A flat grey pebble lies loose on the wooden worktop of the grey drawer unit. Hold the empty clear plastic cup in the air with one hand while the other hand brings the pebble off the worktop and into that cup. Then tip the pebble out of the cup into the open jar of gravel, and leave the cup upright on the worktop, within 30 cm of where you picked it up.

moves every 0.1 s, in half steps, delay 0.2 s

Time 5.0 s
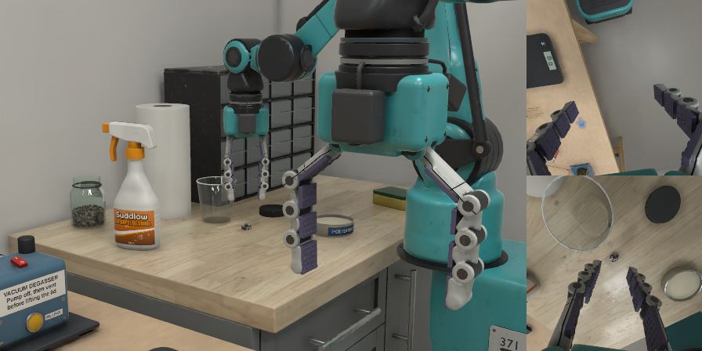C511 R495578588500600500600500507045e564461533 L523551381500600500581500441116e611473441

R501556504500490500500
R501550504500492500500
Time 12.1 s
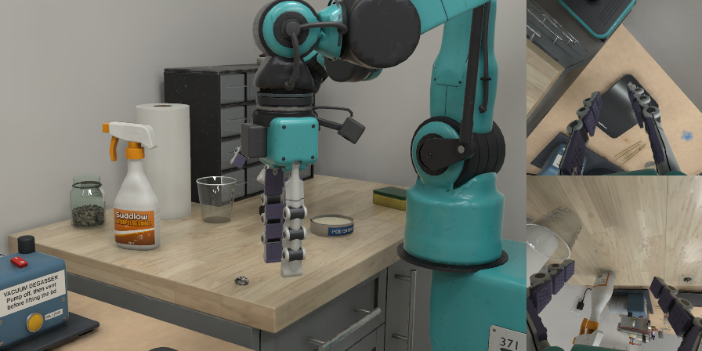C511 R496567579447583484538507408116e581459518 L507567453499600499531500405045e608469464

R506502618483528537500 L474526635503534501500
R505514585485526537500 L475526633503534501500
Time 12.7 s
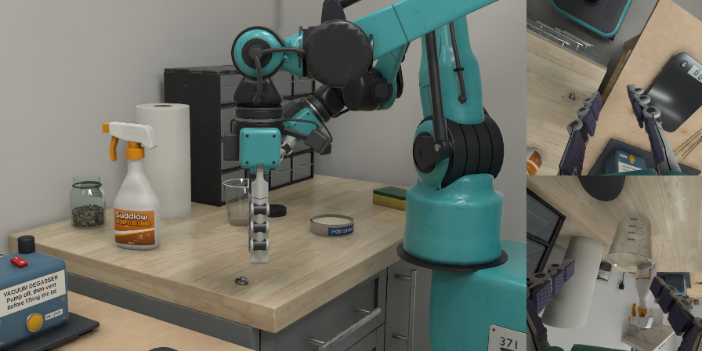C511 R497569605422561489516502401116e571462544 L500574486499600500503500400045e600474474

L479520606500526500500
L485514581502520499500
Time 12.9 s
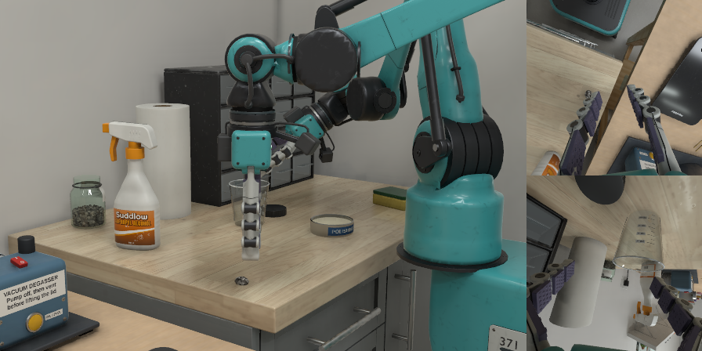C511 R497571606419558490512500401116e570463548 L498576497499600500494500400045e598477478

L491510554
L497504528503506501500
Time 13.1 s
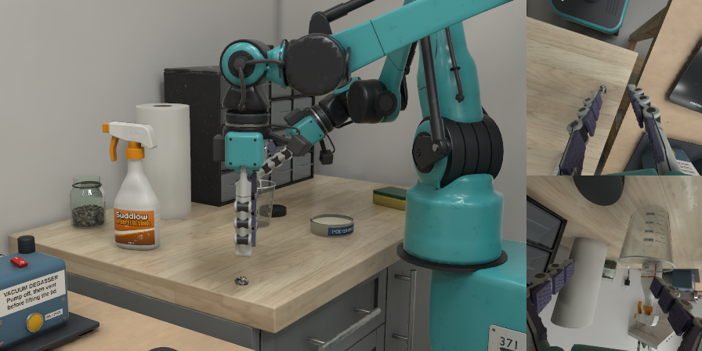C511 R497571606419557490512500401116e570463549 L496578506499600499486499401045e595479482

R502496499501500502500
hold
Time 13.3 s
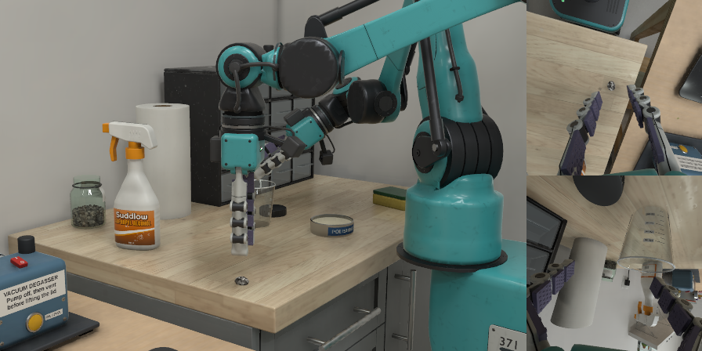C511 R497571606419557490512500401116e570463549 L495579510500600500483500401045e593481484

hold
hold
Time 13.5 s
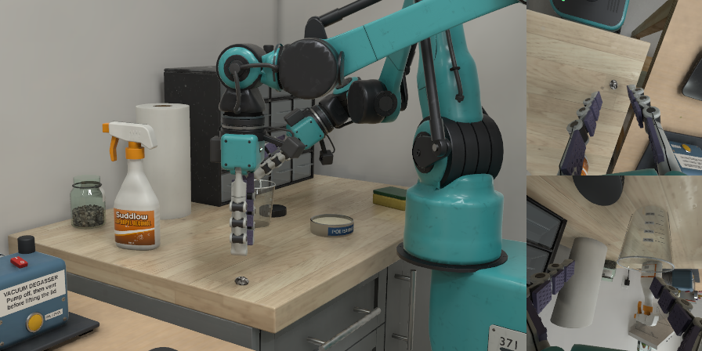C511 R497571606418557490512500401116e570463549 L495579511499600500483500402045e593482484

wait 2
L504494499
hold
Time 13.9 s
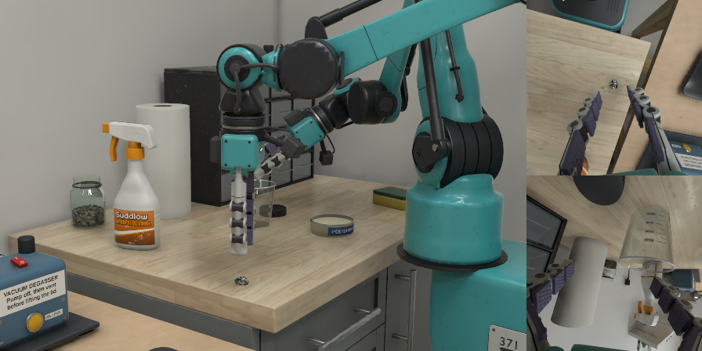C511 R497571606418557491512500401116e570463549 L495579511499600500483500402045e593482484

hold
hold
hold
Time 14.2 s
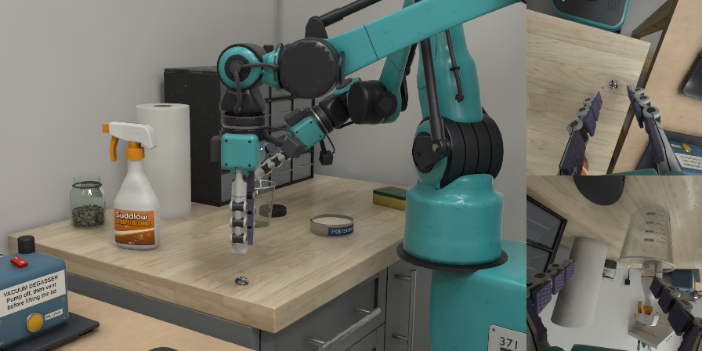C511 R497571606418557491512500401116e570463549 L495579511499600500483500402045e593481484

R506494494500490500500 L501516502
R511492488498478501500 L499534503
R513490481498466501500 L497548503
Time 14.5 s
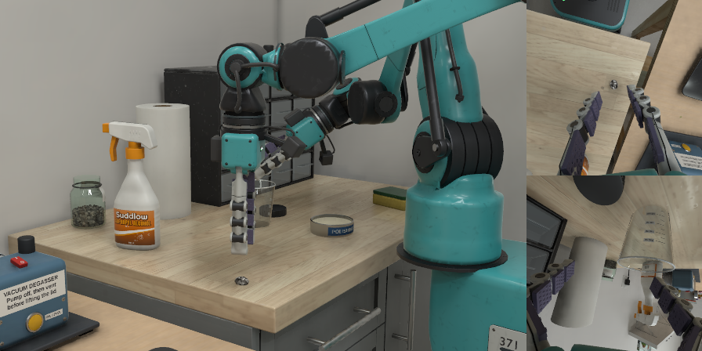C511 R497571606418557491512500401116e569463549 L495579510499600500483500402045e593481484

R516490478498458501500 L497550503
R517490475501454502500 L499548503
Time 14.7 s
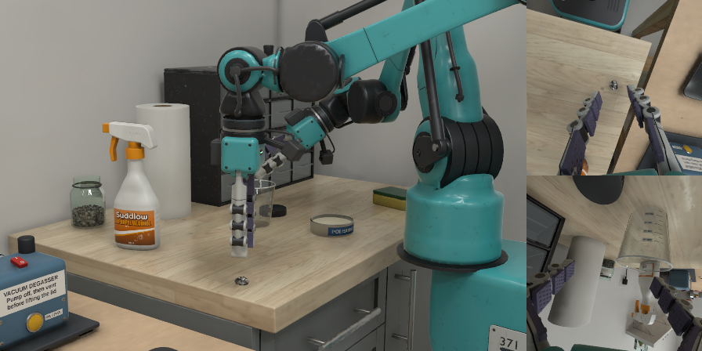C511 R497571605419557487516500401116e570464550 L495581511499600501483500402045e592482485

R519492475501452502500 L501540502
R517498475499454503500 L503532501
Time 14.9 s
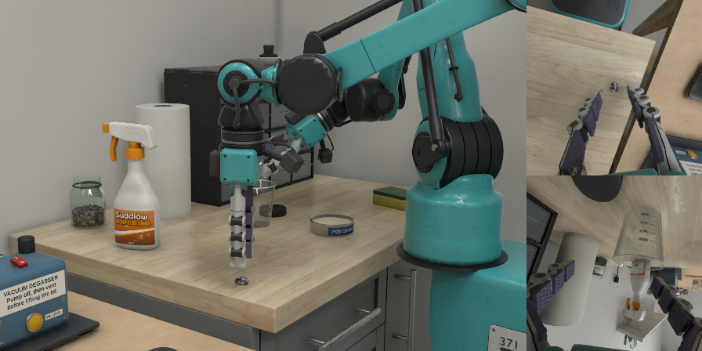C511 R498570603421557478527500404116e569464552 L495585511499600500483500402045e590484485

R514504478498458501500 L502524499
R510522480498464501500 L502514499
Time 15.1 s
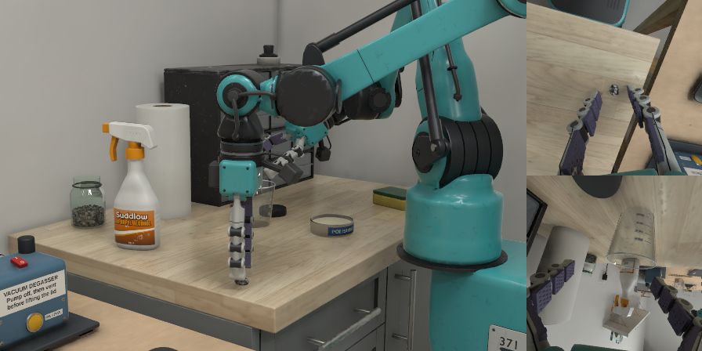C511 R499570601424556468539500408116e569465554 L494589511499600500483500402045e589486486

R506540481500470500500
R501552485500480500500
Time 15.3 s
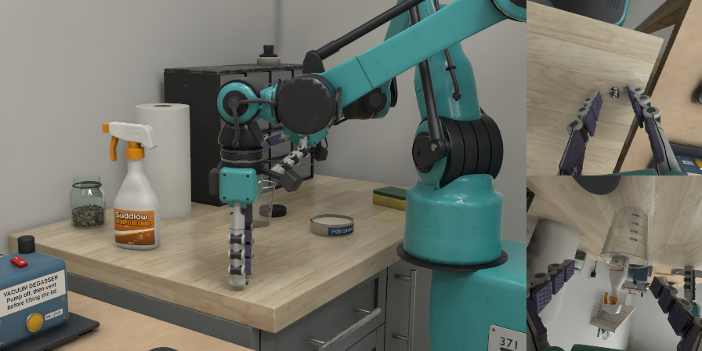C511 R501570599428556459550500414116e568467557 L495592511499600500483500402045e588486486

R499552490
R497544492
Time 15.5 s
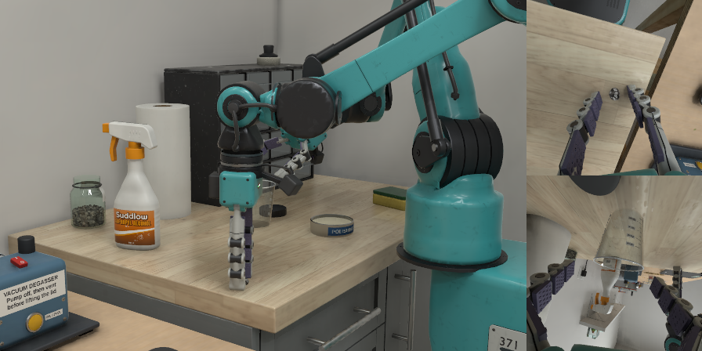C511 R501573598432556452558500419116e566469561 L494593511499600500483500402045e588487486

R498534494
hold
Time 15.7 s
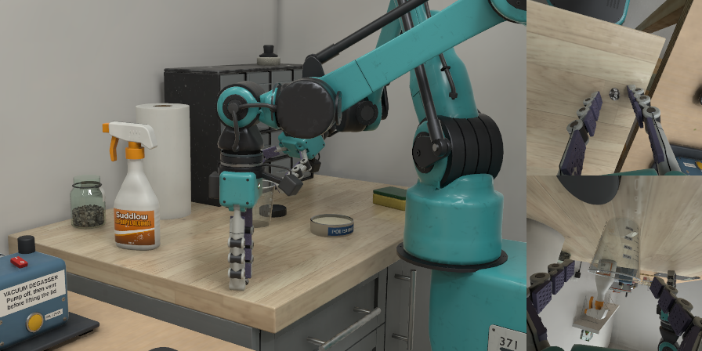C511 R501578597434556449561500421116e564471565 L494593511499600500483500402045e588487486

hold
R502500499
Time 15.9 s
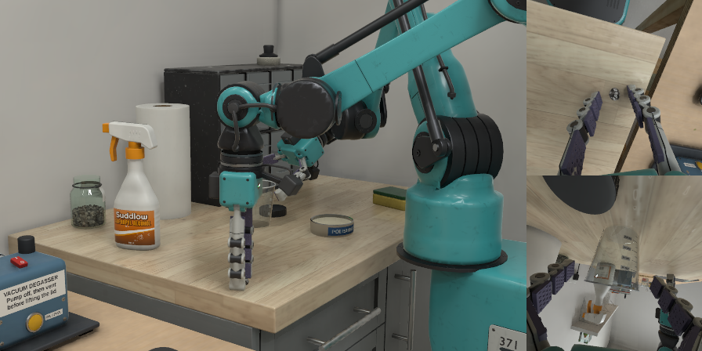C511 R500581596435556449562500421116e563473568 L494593511499600500483500402045e588487486

hold
R502498499
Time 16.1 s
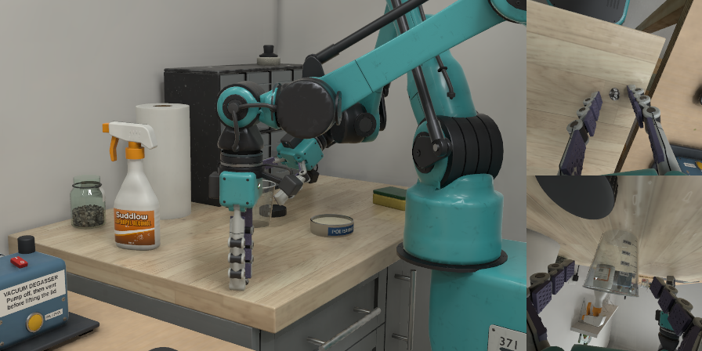C511 R500582596435556449562500421116e563474569 L494593511499600500483500402045e588487486

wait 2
R502496499500500500460 L502498499500500500468
R502496499500500500460
R502496499500500500460
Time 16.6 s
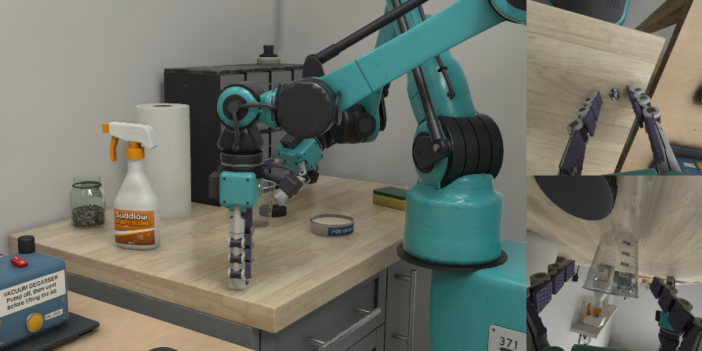C511 R500583596435556449562500421116e563474569 L494593511499600500483500402045e588487486

R502498499500500500460
R502498499500500500477
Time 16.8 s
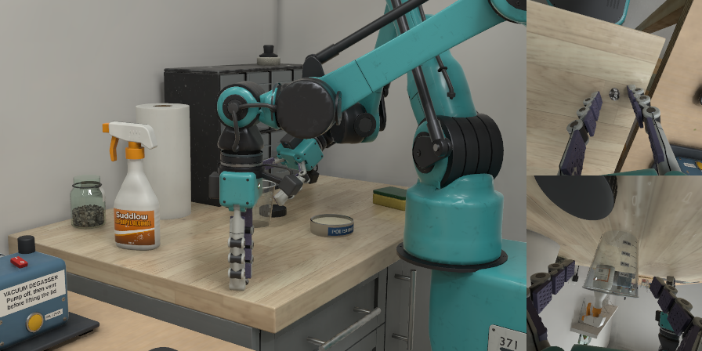C511 R500583596435556449562500421111e563474569 L494593511499600500483500402045e588487486

hold
R502494499
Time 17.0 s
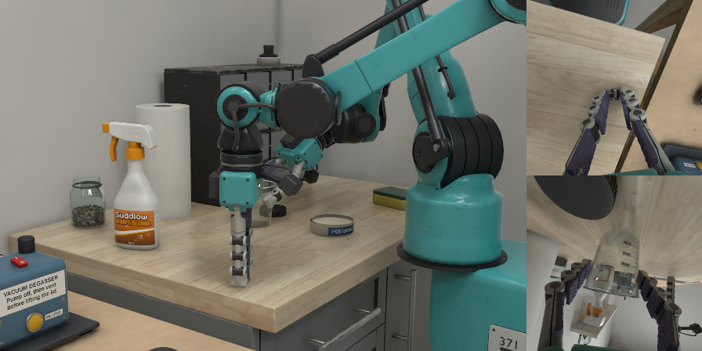C511 R500583596435556449562500421075e563474569 L495593511499600500483500402017e588487486

R499468496 L502498499500500500495
R495438485503496501500
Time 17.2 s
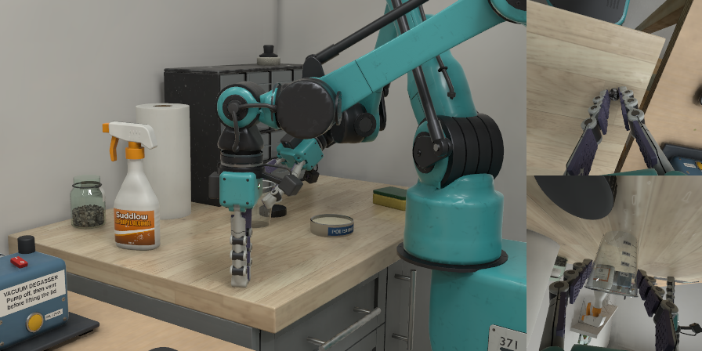C511 R500582596435556449562500421072e563474569 L495593511499600500483500402017e588487486

R480420454511484501495
R464422419517474501500
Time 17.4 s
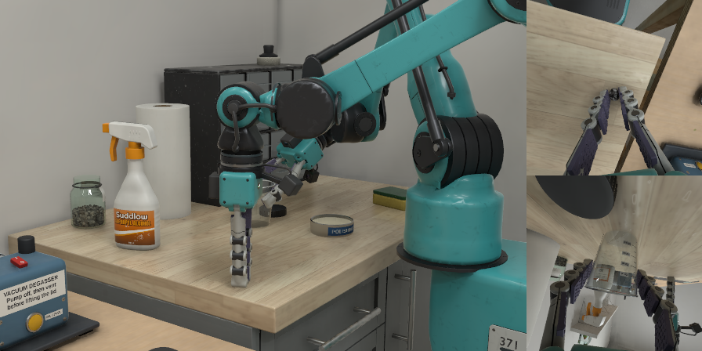C511 R500582596435556449562500421071e563473568 L494593511499600500483500402017e588487486

R449440391523464501500
R442456378526460502500 L502492499
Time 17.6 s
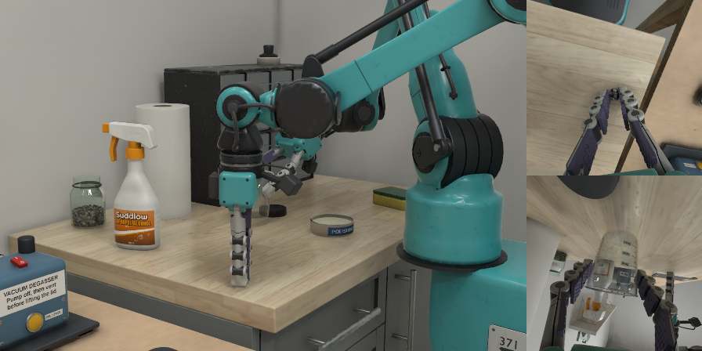C511 R499575594436557448564501423071e564470562 L494593511499600500483500402016e588487486

R441472374526458502500 L502468499
R442480372526458502500 L501436502
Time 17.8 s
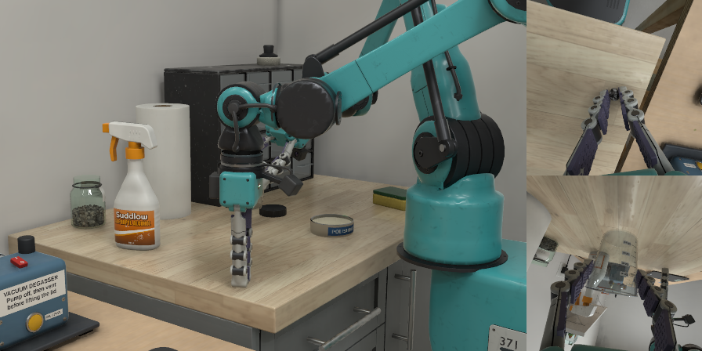C511 R495570586442561446571506430071e564465553 L495593511499600500483500402016e588487486

R442484372526458502500 L493402511505502503500
R443488374528458501500 L485382520511504507500
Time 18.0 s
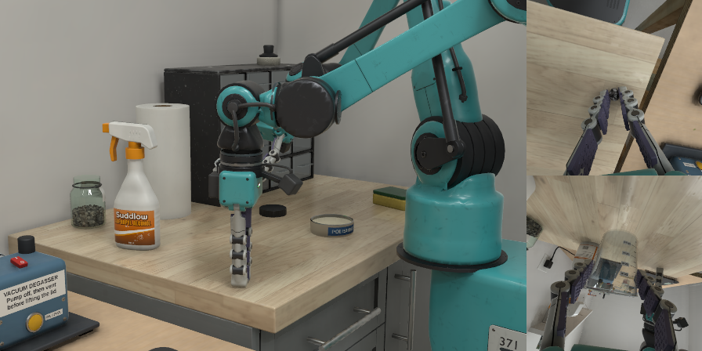C511 R490568576448565444579511439071e564463545 L494592511499600500483500402016e588487486

R445490379526460502500 L473372532518506511500
R449492386524462502500 L464372544525508513500
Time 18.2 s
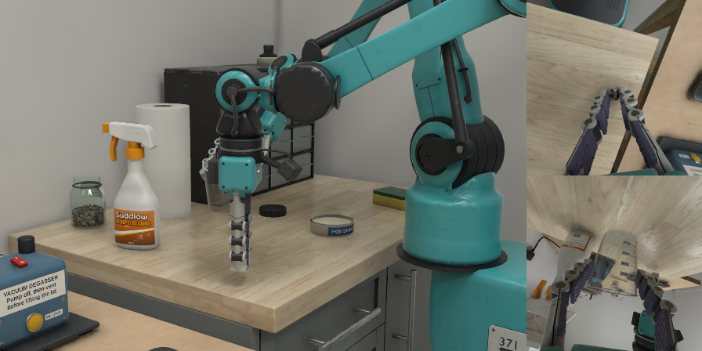C511 R485567565455569443585515450071e564461539 L494585512499600501482501402016e590484485

R459492408520470502500 L455374553532510515500
R469494432513476502500 L449380561535512518500
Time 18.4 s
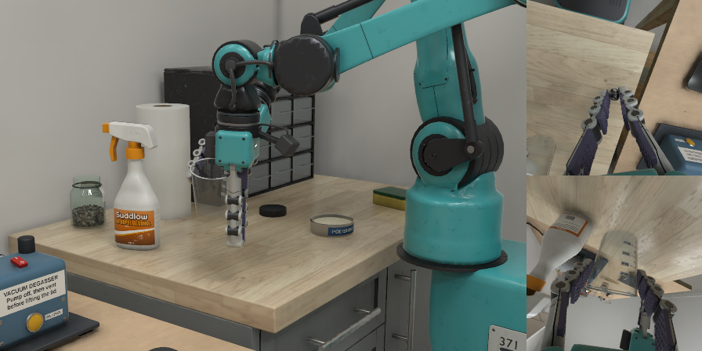C511 R480566555462574444591518462071e565460534 L492575514497600505481504402016e593482484

R482494460507486502500 L445390569538512519500
L443408576538512519500
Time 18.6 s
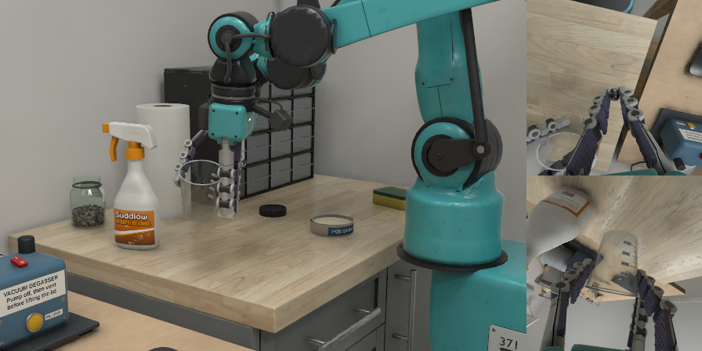C511 R476566547467577446594520472071e566460531 L488565518494599513478511403016e594481484

L447448575533510516500
L456490570525506513500
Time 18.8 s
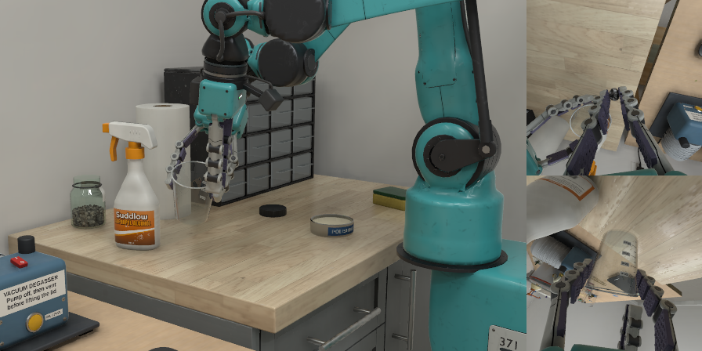C511 R474566542470579446595521478071e566460530 L484556523490597523474520405016e594481483

L468526557516504509500
L480542542
